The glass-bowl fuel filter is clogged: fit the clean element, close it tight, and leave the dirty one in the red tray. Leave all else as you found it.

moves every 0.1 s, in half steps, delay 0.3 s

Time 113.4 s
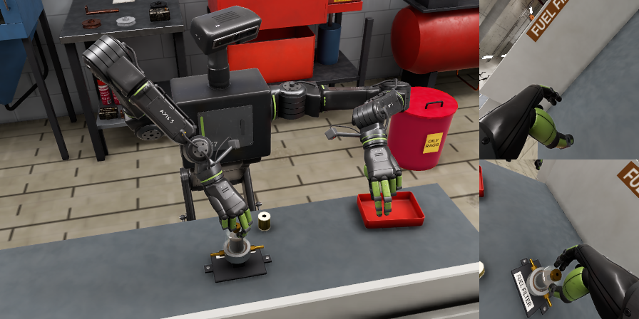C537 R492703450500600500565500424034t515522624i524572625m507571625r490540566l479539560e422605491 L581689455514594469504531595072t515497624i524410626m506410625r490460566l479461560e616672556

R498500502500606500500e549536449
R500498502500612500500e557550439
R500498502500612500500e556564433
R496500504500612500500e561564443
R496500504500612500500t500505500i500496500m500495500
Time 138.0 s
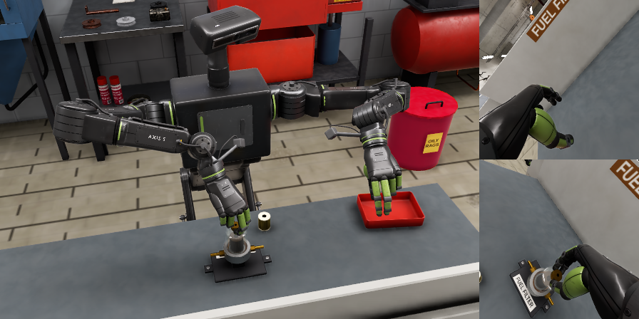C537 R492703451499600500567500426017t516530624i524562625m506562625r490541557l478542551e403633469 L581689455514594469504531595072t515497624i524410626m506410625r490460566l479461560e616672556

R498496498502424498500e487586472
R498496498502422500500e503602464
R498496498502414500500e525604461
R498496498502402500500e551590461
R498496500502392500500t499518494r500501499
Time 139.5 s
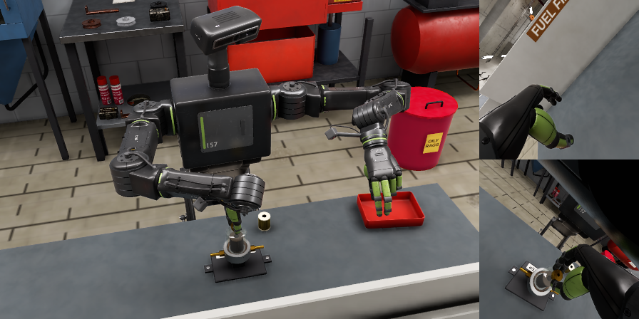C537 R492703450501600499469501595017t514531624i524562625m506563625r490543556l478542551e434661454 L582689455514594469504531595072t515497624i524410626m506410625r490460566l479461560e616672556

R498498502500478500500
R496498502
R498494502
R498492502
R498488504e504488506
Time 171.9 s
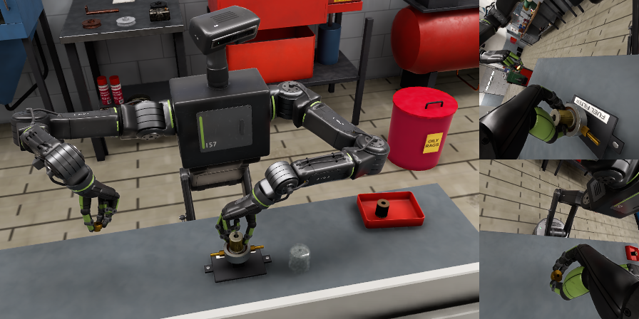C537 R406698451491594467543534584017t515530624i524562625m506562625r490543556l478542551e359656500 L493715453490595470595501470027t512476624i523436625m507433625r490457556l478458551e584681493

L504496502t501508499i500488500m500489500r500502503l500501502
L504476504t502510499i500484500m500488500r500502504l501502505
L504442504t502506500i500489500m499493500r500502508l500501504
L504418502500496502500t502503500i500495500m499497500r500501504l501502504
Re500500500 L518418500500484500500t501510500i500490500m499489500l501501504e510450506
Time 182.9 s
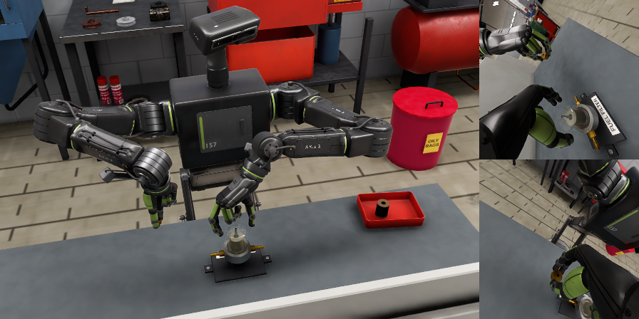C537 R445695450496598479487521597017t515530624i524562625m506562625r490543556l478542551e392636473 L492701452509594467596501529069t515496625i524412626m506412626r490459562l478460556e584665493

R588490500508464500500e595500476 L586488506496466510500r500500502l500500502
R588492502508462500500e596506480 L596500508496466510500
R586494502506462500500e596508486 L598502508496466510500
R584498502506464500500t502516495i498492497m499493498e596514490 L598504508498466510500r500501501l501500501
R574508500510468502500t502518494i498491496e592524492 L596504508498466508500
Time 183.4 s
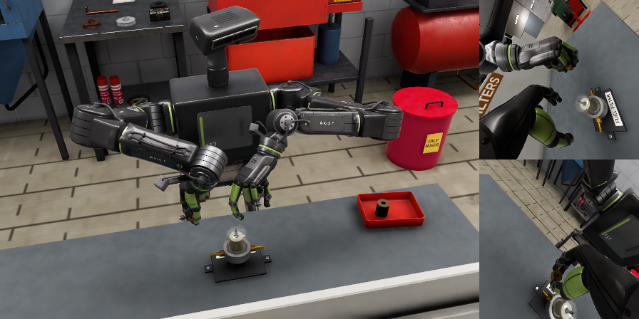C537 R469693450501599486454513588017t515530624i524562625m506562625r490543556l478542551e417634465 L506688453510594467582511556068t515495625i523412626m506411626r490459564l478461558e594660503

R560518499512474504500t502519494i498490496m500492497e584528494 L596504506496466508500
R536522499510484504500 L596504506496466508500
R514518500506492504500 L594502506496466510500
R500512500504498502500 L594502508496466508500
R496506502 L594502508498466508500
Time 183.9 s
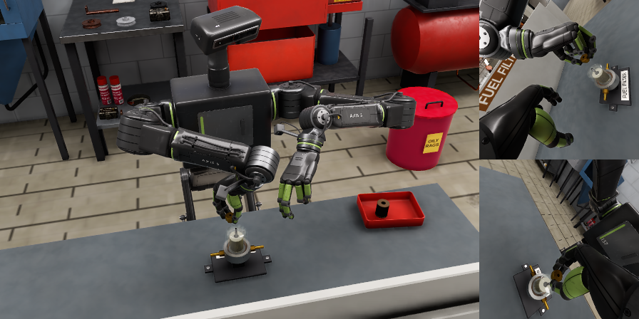C537 R491695450502600496429504570017t516530624i523562625m506562626r490543556l478542551e442638462 L534690455511594467559520578068t515495625i523412626m506411626r490460566l479461560e609665524

R496500502500500500500 L594502506496466508500
L596504506496466510500
R498498500 L594504506496466510500
L584502506496470508500
L560500505496478504500
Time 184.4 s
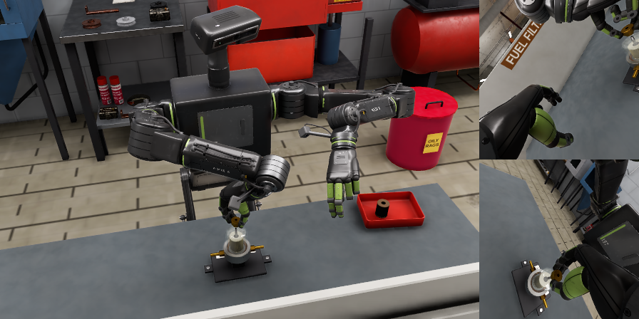C537 R493698450500600500427500568017t516530624i523562625m506562626r490543556l478542551e446642462 L560691456513594468529527592068t515495625i523412626m506411626r490460566l479461560e615670546

L536500505498486502500
L516498504500492500500
hold
R498498502
hold
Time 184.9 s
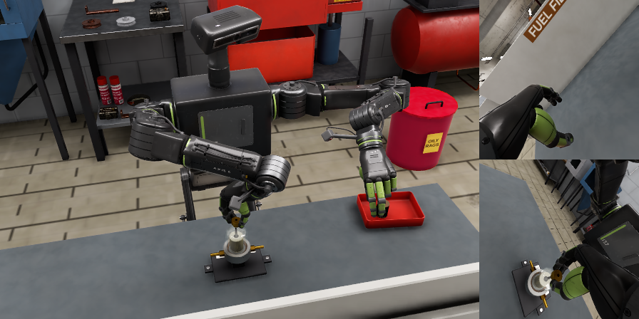C537 R493698450500600500427500568017t516530624i523562625m506562626r490543556l478542551e446642462 L580692458513594468505531595068t515495625i523412626m506411626r490460566l479461560e616671559

hold
hold
R496498502 L494496500
R492498502 L492496500
hold
hold
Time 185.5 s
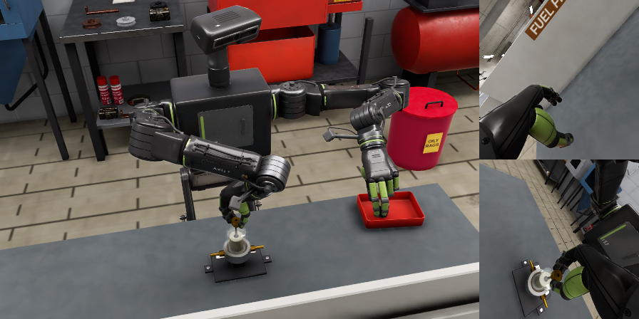C537 R493698450500600500427500568017t516530624i523562625m506562626r490543556l478542551e446642462 L581692458514594469503531595068t515495625i523412626m506411626r490460566l479461560e616671559

R498498502
hold
R498500502t501518494i499491497m499491496
R498504502
R498508502
R496508502
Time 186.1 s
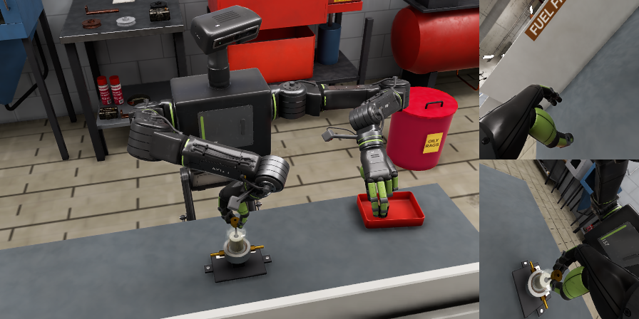C537 R492698450500600500427500568017t516530624i523562625m506562626r490543556l478542551e446642461 L580692457514594469504531595068t515495625i523412626m506411626r490460566l479461560e616671558

R496508502
R498506502
R498506502e506500502
R498506502t501517495m500492497
R498504502
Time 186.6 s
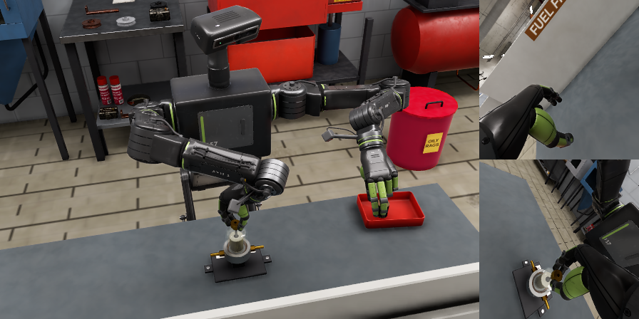C537 R492701450500600500427500568017t515530624i524562625m505562625r490543556l478542551e446643461 L580692457514594469504531595068t515495625i523412626m506411626r490460566l479461560e616671558

R496502502
R496502502500508500500
R498500502500524500500
R498498502500548500500e484502496
R498498502500578498500
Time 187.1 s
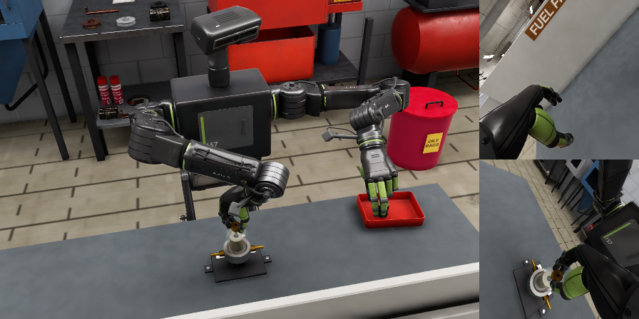C537 R492702450500600500427500568017t515530624i524562625m505562625r490543556l478542551e446643461 L580692457514594469504531595068t515495625i523412626m506411626r490460566l479461560e616671558

R498498502500600498500e436518485
R498498502500610500500e416530484
R498498500500612500500e404538486
R498498500500610500500e396536494
R496496500500610500500
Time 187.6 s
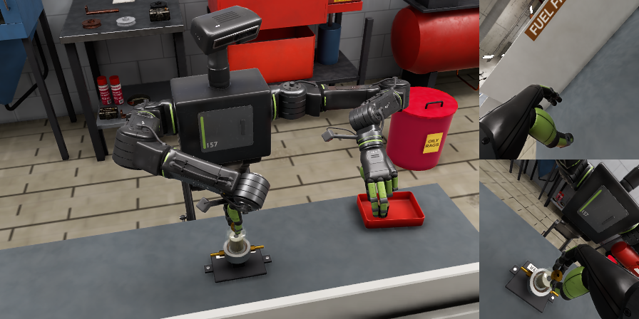C537 R492703450500600500473500596017t515530624i524562625m505562625r490543556l478542551e437645459 L580692457514594469504531595068t515495625i523412626m506411626r490460566l479461560e616671558

R498496500500610500500e403486524
R498498500500612500500
R498498500498612500500e425450544
R498498498498608498500e449428551
R498498498500598498500
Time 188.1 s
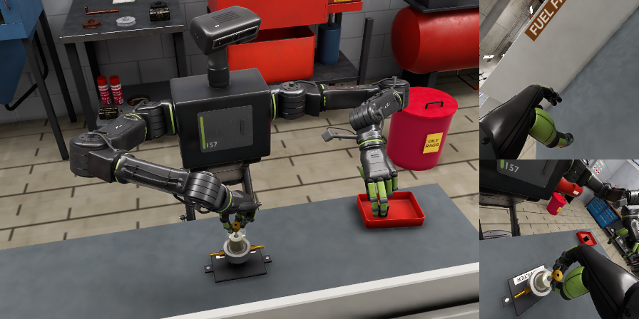C537 R492703451499600500576501565017t515530624i524562625m505562625r490543556l478542551e411650459 L580692457514594469504531595068t515495625i523412626m506411626r490460566l479461560e616671558

R498498498500588500500e509398558
R498498498498572500500
R498498498498554500500
R498500498500542500500
R496500498500540500500
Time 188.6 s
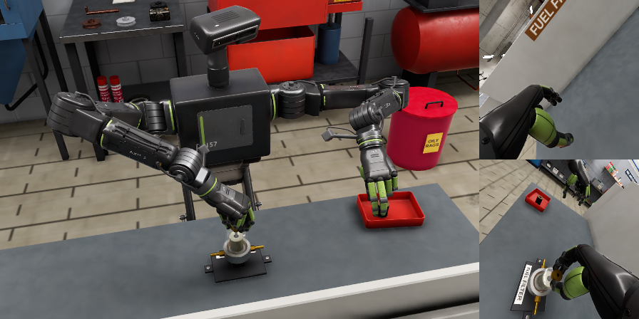C537 R492703451499600500598501480017t515530624i524562625m505562625r490543556l478542551e401630472 L580692458514594469504531595068t515495625i523412626m506411626r490460566l479461560e616671558

R496498498500540500500e571434556
R496500498500542502500e559456543
R496500498500544500500e547472531
R496500498500548500500e541480523
R496500498500550500500e532490511
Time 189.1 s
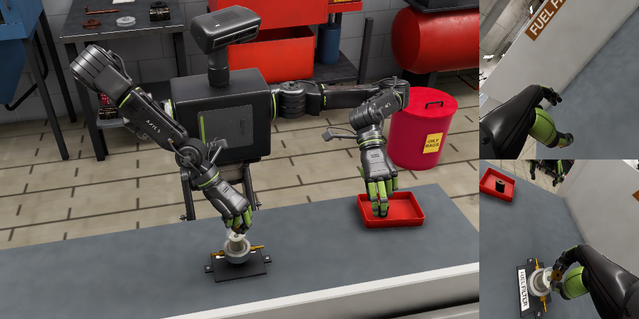C537 R492702451500600500583500444017t515530624i524562625m505562625r490543556l478542551e416609487 L580692458514594469503531595068t515495625i523412626m506411626r490460566l479461560e616671558

R496500498498552500500e520500496
R496500498498566500500e520512480
R498500498500590500500e533524463
R498500498500608500500e549536449
R498500498500612500500e557548437
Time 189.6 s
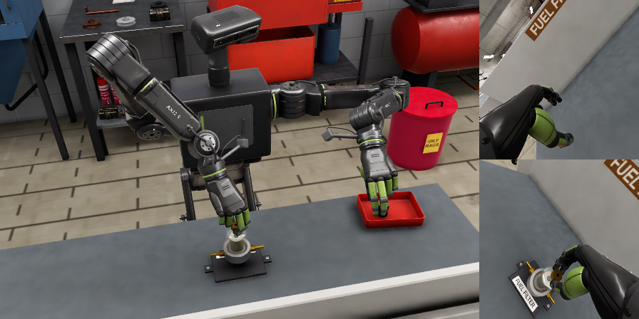C537 R492702451500600500550500413017t516530624i524562625m505562625r490543556l478542551e424605492 L580692458514594469504531595068t515495625i523412626m506411626r490460566l479461560e616671558

R498498500502612500500e556562429
R496498500502612500500t501518494i498493498e561566437
R496500500502612502500
R496498502502612502500
R498498504502600500500e554536485
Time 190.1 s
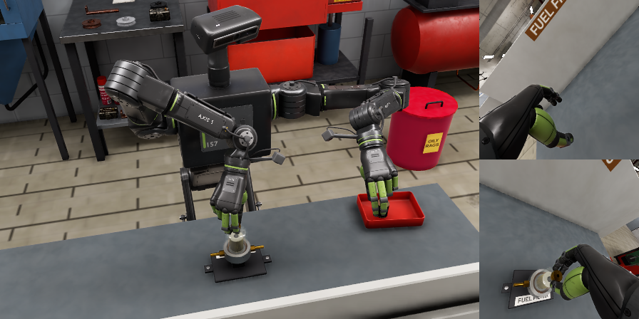C537 R493702450501600499456500410017t514529624i524561624m505561625r490543556l478542551e435615478 L580692458514594469504531595068t515495625i523412626m506411626r490460566l479461560e616671558

R498498504502580500500i499494498e529542477
R498498504502554500500t502509498i500497499m500496498
R498498504502530500500t500499500i500499500m500499500e508524484
R498498504502500500500t500497500i500502500m500502500
R498498504502472500500t501495500i500504500m500504500
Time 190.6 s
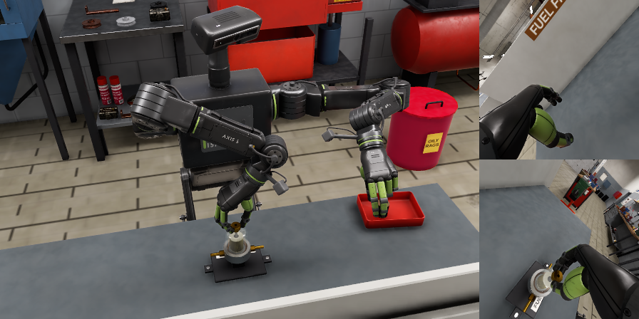C537 R492702450500600499403500476017t513530624i523561625m505562625r490543556l478542551e449626472 L580692457514594469504531595068t515495625i523412626m506411626r490460566l479461560e616671558

R498498504502438500500t501493500i500509500m500509500r500498502l500499501
R496498504502410500500t502495500i500508500r500499503l501497503
R496498502500394500500m501505500r500498507l500498505
R496498500500390500500t501500500l500499503
R496498500500388500500r500499503l500500502
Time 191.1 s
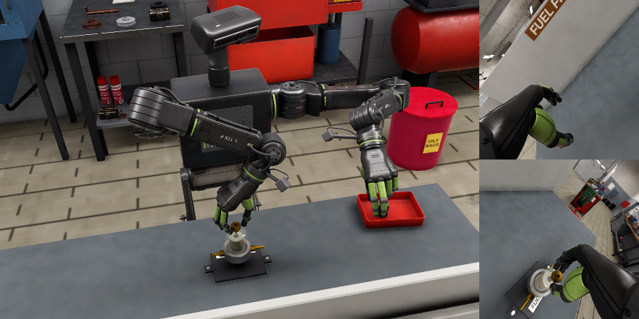C537 R492702450500600500412500453030t514523624i524567625m505569626r490542557l478541552e447627470 L580692457514594469504531595068t515495625i523412626m506411626r490460566l479461560e616671558

R498498502500388500500r500500502l501500502
R498498502500390500500r500500502
R498498500500390500500e388536497
R496496500500394498500r500500502l500500502
R496498500500400498500r500500502
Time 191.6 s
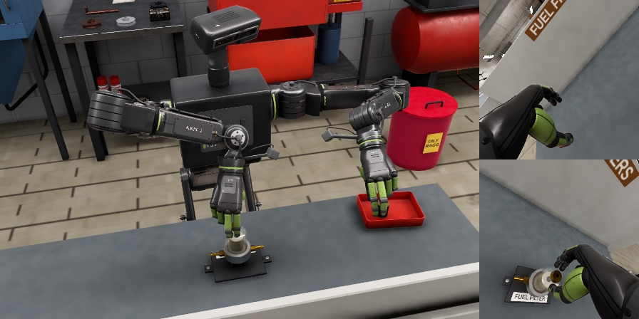C537 R492702450499600500496500400034t515522624i524571625m506572626r490540563l479539557e425627468 L580692457514594469504531595068t515495625i523412626m506411626r490460566l479461560e616671558

R496498500500408500500l500500502e430544506
R498498500500416500500
R498498500502420500500
R498498500502422500500
R498498500500422498500
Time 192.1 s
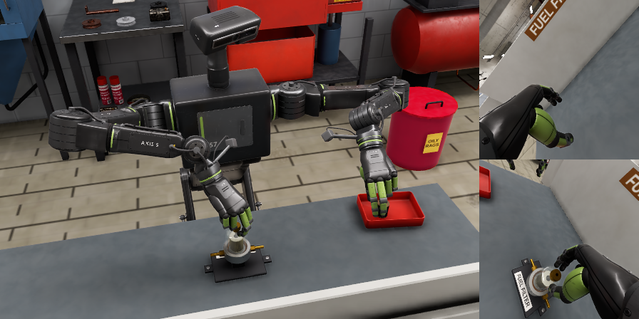C537 R492702450499600500573500431034t515522624i524571625m506572626r490540566l479539559e399638468 L580692457514594469504531595068t515495625i523412626m506411626r490460566l479461560e616671558

R496498500500420498500
R496498500500414500500
R498498502498406500500
R498498504498398498500e559540467
R498498504500392498500
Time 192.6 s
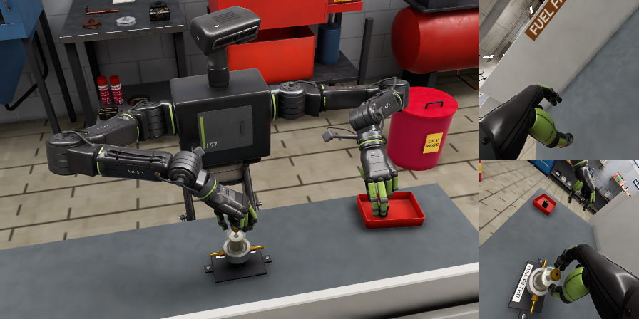C537 R492702450499600500600501505034t515522624i524571625m506572626r490540566l479539560e395652464 L580692457514594469504531595068t515495625i523412626m506411626r490460566l479461560e616672558

R500498502500388500500e595518470
R500500502500388500500
R498500502498388500500e608500484
R496500502498388500500
R496500502498386500500t500505500i500497501m500494500e598464504
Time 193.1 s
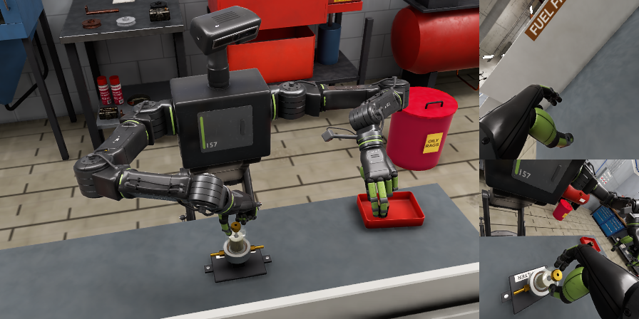C537 R492702450500600500552500586034t515522624i524571625m506572626r490540566l479539560e412662456 L580692457514594469504531595068t515495625i523412626m506411626r490460566l479461560e616671558

R498500502496386502500e590434516
R498498502496398502500t500505500i500496500m500494500e575418526
R496498502498422500500t500504500i500494500m500494500e553432525
R494498500498448500500t500504500i500494500m500494500e532454519
R496498500500474500500t500499500i500495500m500494500
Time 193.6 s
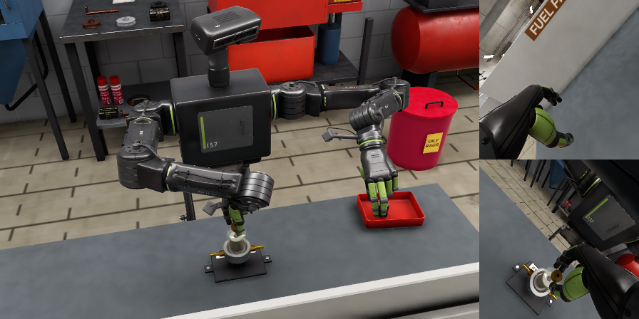C537 R492702450500600500452500588027t515526624i524569626m506567626r490540566l479539560e438656456 L580692457514594469503531595068t515495625i523412626m506411626r490460566l479461560e616671558

R496500500500492500500t500499500i500494500m500499500
Ri500494500m500500499
R498498500i500496500
R500498500500508500500t500508498i499497498m500494498r500500499
R500498500500524500500t501515496i499494497m500491497r500500497l500500497
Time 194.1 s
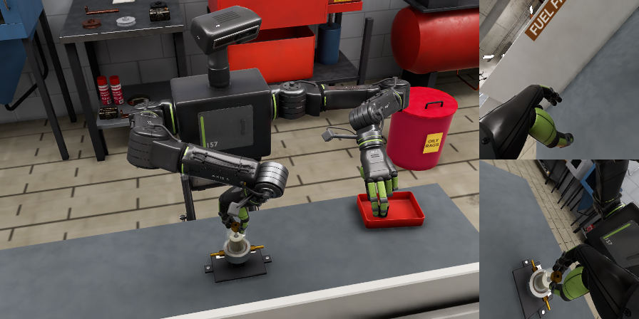C537 R492702450500600500426500568020t515526625i524561626m506562626r490540566l479539560e445646460 L580692457514594469504531595068t515495625i523412626m506411626r490460566l479461560e616671558

R498498500498548500500t502520494i498490496m500488496l501500497e484500496
R498498500498580500500t502518495m499488495r500500497
R498498500500602498500r500500497l501501498e442498493
R498498500500610498500l501500498
R498496500500612500500r500500497l500500498e406516494
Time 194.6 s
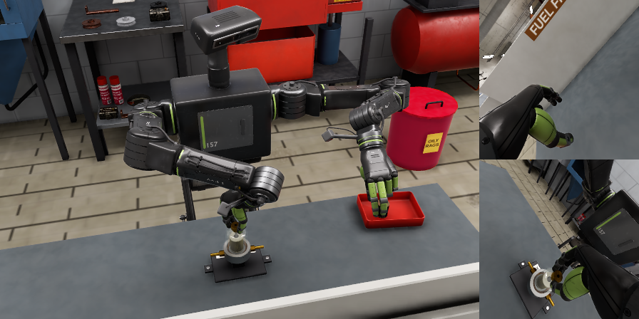C537 R492702450499600500446500584017t514529624i524560625m507562626r490540563l479539557e443646459 L580692457514594469504531595068t515495625i523412626m506411626r490460566l479461560e616671558

R498496498500614500500r500500497l500500498e392538494
R498496498500614498500
R498496498500614498500r499501497l500501498
R498496498498614500500e409470534
R496496496498614500500e423446546
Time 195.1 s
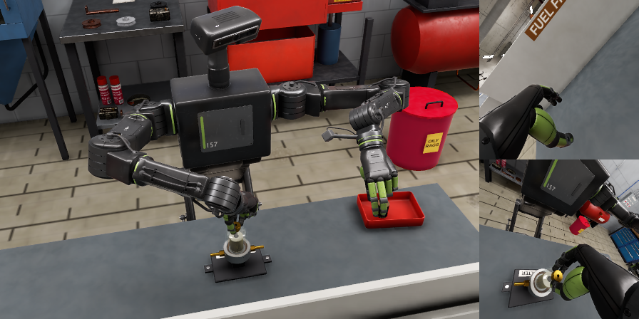C537 R492703451499600500543500590017t515530624i524561626m506562626r491540559l479540554e422650457 L580692457514594469504531595068t515495625i523412626m506411626r490460566l479461560e616671558

R496498496498608498500r500501499l500501499
R496498496498598498500e473420553
R496498496500590498500
R496498498500574498500i498489496m500488495r500501499l500501499e533394561
R496498498498556498500
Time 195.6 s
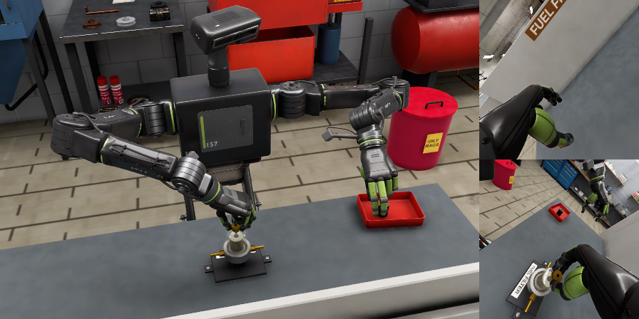C537 R492703451499600500598501521017t516530624i524561626m506562626r490541557l478541552e400641466 L580692458514594469504531595068t515495625i523412626m506411626r490460566l479461560e616671558

R496500498498544500500
R494500498500540500500
R492498498500540500500e567438554
R492500498500542502500e557456543
R494500498500546502500e547470531
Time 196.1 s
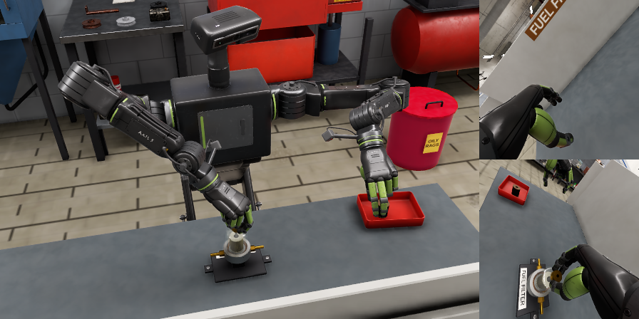C537 R493702451500600500590500457017t516529624i524560625m506561626r490542556l478542551e409616481 L580692458514594469503531595068t515495625i523412626m506411626r490460566l479461560e616671558

R494500498498548500500e541478525
R494500498498550500500e530488513
R494500498498550500500t499517495i498490497r500501500e520498498
R494500498500564500500e520508484
R494500498500588500500e531520467
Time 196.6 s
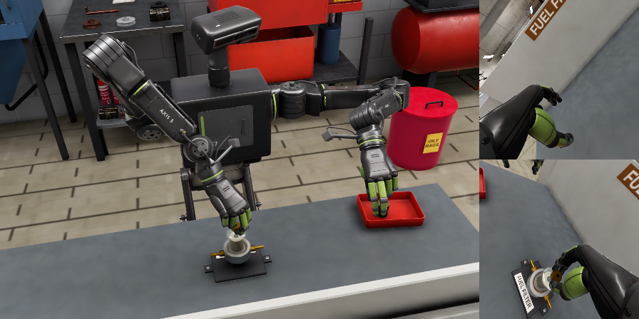C537 R493702451500600500566500425017t516529624i524560625m506561626r490542556l478542551e422605491 L580692458514594469504531595068t515495625i523412626m506411626r490460566l479461560e616671558

R496500500500606500500e545534451
R496500500500612500500e555546439
R496500502500612500500e558560433
R496500502500610500500t500519494i498493497e561566439
R496500504500610502500
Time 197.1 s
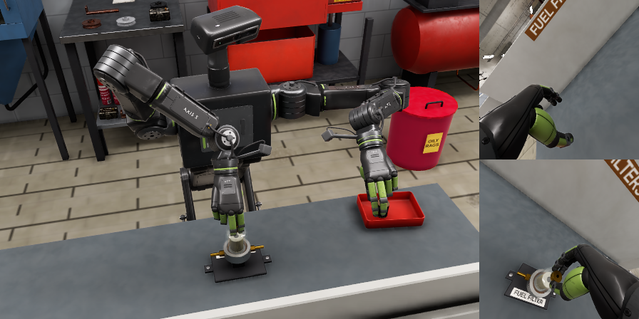C537 R493702450500600500497500400017t515528624i524559625m506560625r490543556l478542551e429609485 L580692458514594469504531595068t515495625i523412626m506411626r490460566l479461560e616671558

R496500504500610502500
R498500504500598500500e554534485
R498498504500580500500e529540477
R498498504500554500500t501509498i499496499m500494498
R498498502500530500500t500499500i500499500m500499500e508524486
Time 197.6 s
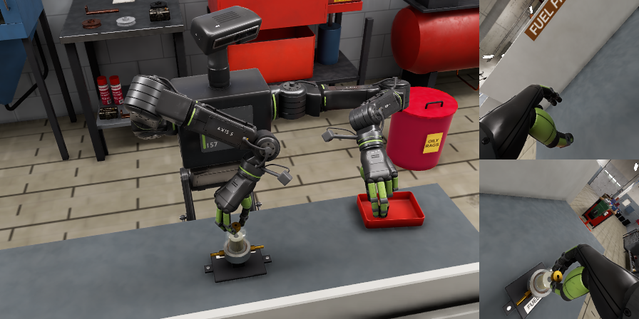C537 R492702450500600499413500451017t514529624i524560625m506561626r490543556l478542551e446622474 L580692457514594469504531595068t515495625i523412626m506411626r490460566l479461560e616671558

R498498504500502500500t500497500i500502500m500502500
R498500502500474498500t500496500i500504500m500503500
R498498502500442498500t500492500i500510500m500510499r500499502l500499501
R498498500500412500500t501495500i500511499m500511499r500500504l501498505
R496498500500394500500t501498500i499507500m500507499r500499504l500499503
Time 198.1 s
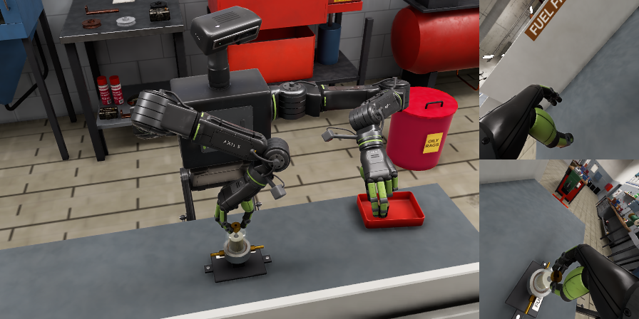C537 R492703450499600500402499480021t514527624i525562626m506563626r490543556l478542551e449629470 L580692457514594469504531595068t515495625i523412626m506411626r490460566l479461560e616671558

R496498500500388500500i499502500m500501500r500498506l501498505
R496498500500388498500r500498505l500500503
R496498502500388498500r500500503
R496498502500388500500r500500502l500500502
R498496500500390500500r500500502e392532496
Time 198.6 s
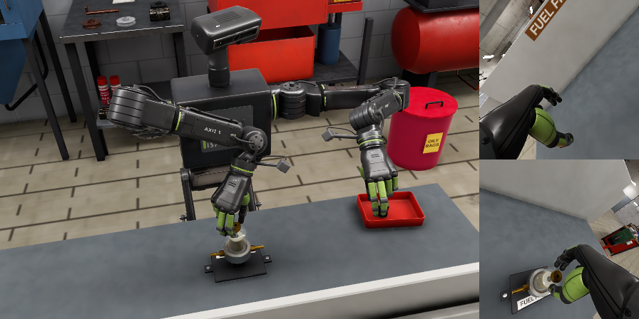C537 R492703450499600500454500411035t515522624i524572625m506572625r490541562l478540556e436626469 L580692457514594469504531595068t515495625i523412626m506411626r490460566l479461560e616671558

R498496500500394500500
R496498500500400500500r500499501l500500501
R496500500500406498500e426546506
R498498500500414498500l501499501
R498498500500422498500
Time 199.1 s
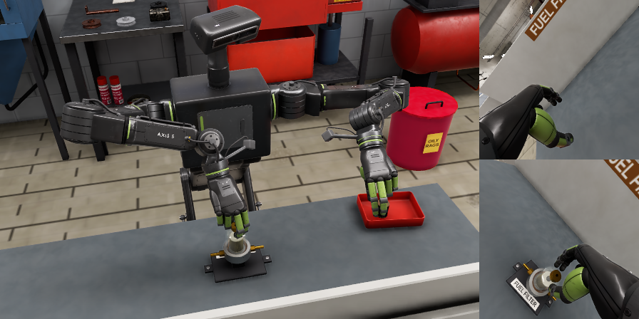C537 R492702450499600500551501414035t515522624i523572625m506572625r490541566l478540558e408633467 L580692457514594469504531595068t515495625i523412626m506411626r490460566l479461560e616671558

R498498500500424500500
R498498500500422500500
R498498502500422498500
R496498502500418500500
R498498502500408500500
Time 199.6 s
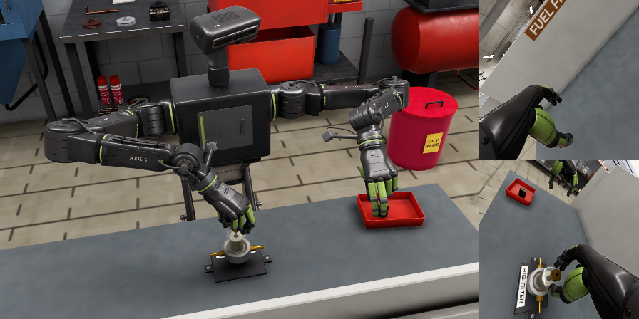C537 R492703450499600500596501474035t515522624i523572625m506572625r490540566l479539560e395645467 L580692457514594469504531595068t515495625i523412626m506411626r490460566l479461560e616671558

R498498502500400500500
R498500502500394498500e575532466
R498498502500388498500
R500498502498386500500e603510476
R498500502498388500500
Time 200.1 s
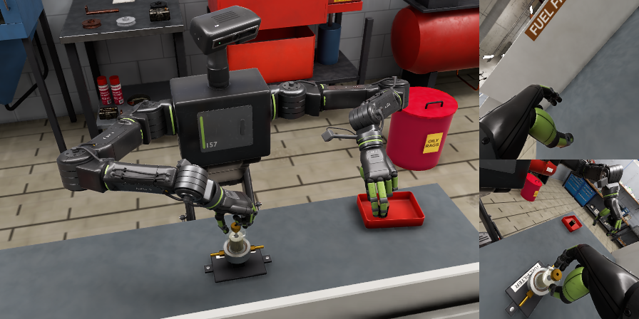C537 R492703450499600500589501545035t515522624i523572625m506572625r490540566l479539560e402660459 L580692457514594469504531595068t515495625i523412626m506411626r490460566l479461560e616671558

R498500502498388500500e602498492
R498500502498388500500t500505500i500495500m500495500e598470502
R498500502496388502500e588438514
R496498502496394502500i500495500m500495500e577422524
R496498502498414502500t500504500i500495500m500495500e557430527
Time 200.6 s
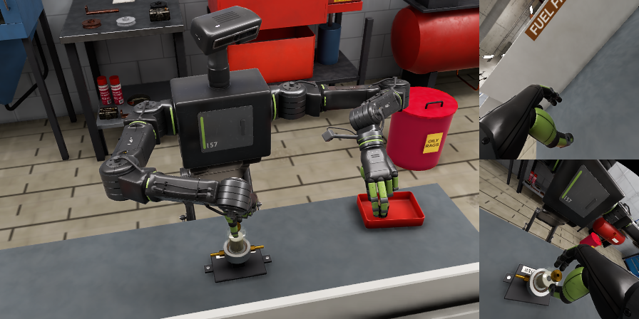C537 R492703450501600501496499600034t515522624i523571625m506572625r490540566l479539560e428663454 L580692457514594469503531595068t515495625i523412626m506411626r490460566l479461560e616671558

R496498502500442500500t500504500i500495500m500495500e536452521
R496498500500470500500t500504500i500495500m500495500
Rt500499500i500495500m500495500
Rt500504499i500498499m500498499
Rt501512497i499496498m500496497r500501498l500501498
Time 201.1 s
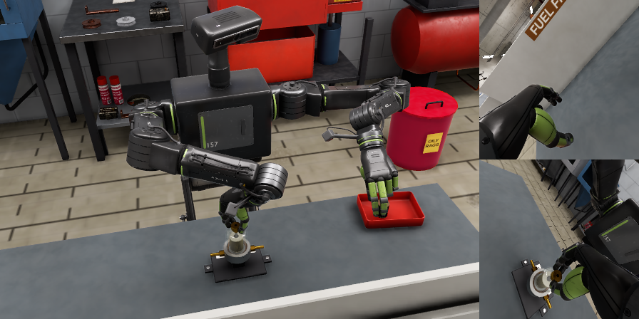C537 R492703450500600500428500569020t515528625i524563626m506563626r490540566l479539560e444647459 L580692458514594469504531595068t515495625i523412626m506411626r490460566l479461560e616671558

R498500500498504500500t502519494i499494497m500493496r500500497l500500497
R498498502500520500500t501517495i499494498
R496498502500542498500r500500497l501500497
R496498502500574498500i499493498r500500497e466500495
R496498502500598500500l501501498
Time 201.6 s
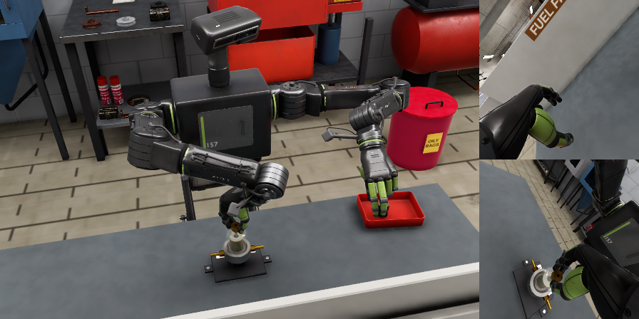C537 R492703450499600500429500570017t515530624i524562625m506562625r490540564l479539557e445646460 L580692457514594469504531595068t515495625i523412626m506411626r490460566l479461560e616671558

R498496502500608500500t503517495i498492498m499491497r500500497l500500498e430496496
R498496500500610500500l500500498e412512494
R498496500500612500500r499500497l500500498e396536492
R498496500500612498500r499501498l500501498
R498496500498612498500
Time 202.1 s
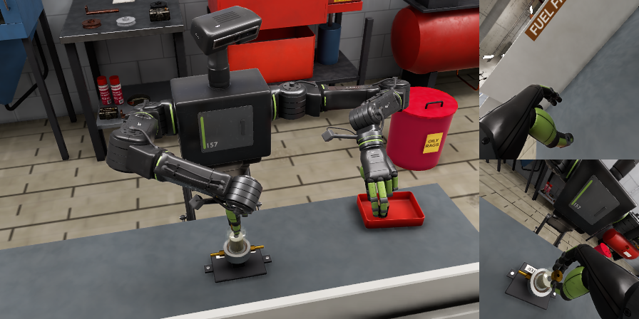C537 R492703450499600500500500600017t515530624i524562625m506563625r491540560l479540554e433646458 L580692457514594469504531595068t515495625i523412626m506411626r490460566l479461560e616671558

R498496500498612500500
R498496498498612498500i499491497m500490496r500501499l500501499e421458542
R496498498498608498500
R496498498498598498500e469422551
R498498498498588498500t500516495m500491496r500502499
